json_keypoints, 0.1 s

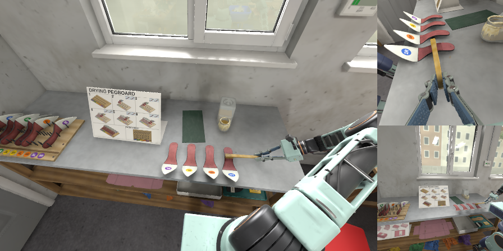R 443 -183 44, 3 78 -62, 100 3 8, 13. Base. Head 6 49. Camera -2 144 763, 66 7 -75, 10 -99 0
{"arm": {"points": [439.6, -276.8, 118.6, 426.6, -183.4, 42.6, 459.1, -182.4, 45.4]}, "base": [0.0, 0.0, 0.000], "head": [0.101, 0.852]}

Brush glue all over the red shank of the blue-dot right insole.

{"arm": {"points": [439.5, -256.7, 116.6, 428.3, -163.3, 40.7, 457.3, -162.4, 43.2]}, "base": [0.0, 0.1, 0.000], "head": [0.098, 0.850]}
